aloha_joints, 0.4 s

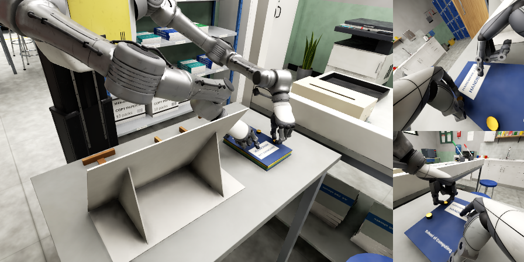R joints 78 12 -95 83 -152 49 -50, 566 207 37, -1 53 -85, 100 -2 -2, 75, tips 8 -13 132, 16 110 135, 7 47 81, -11 43 72. L joints 30 47 -35 93 65 -54 -16, 667 285 33, 3 -2 -100, -68 73 -4, 3, tips 17 -36 123, 19 -62 123, 7 -49 67, -11 -47 60. Torso joints 827. Base. Camera 832 -529 565, -46 70 -55, 82 57 4
[0.524, 0.823, -0.610, 1.622, 1.141, -0.944, -0.288, 0.03, 0.017, -0.036, 0.123, 0.019, -0.062, 0.123, 0.007, -0.049, 0.067, -0.011, -0.047, 0.060, 1.356, 0.213, -1.654, 1.443, -2.656, 0.857, -0.880, 0.72, 0.008, -0.013, 0.132, 0.016, 0.110, 0.135, 0.007, 0.047, 0.081, -0.011, 0.043, 0.072, 0.827, 0.000, 0.000, 0.000]

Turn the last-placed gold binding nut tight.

[0.560, 0.828, -0.622, 1.569, 1.259, -0.963, -0.443, 0.05, 0.017, -0.035, 0.123, 0.019, -0.063, 0.123, 0.007, -0.048, 0.068, -0.011, -0.047, 0.060, 1.341, 0.202, -1.663, 1.419, -2.660, 0.841, -0.884, 0.58, 0.009, -0.006, 0.134, 0.013, 0.097, 0.137, 0.006, 0.047, 0.081, -0.010, 0.043, 0.071, 0.826, 0.000, 0.000, 0.000]
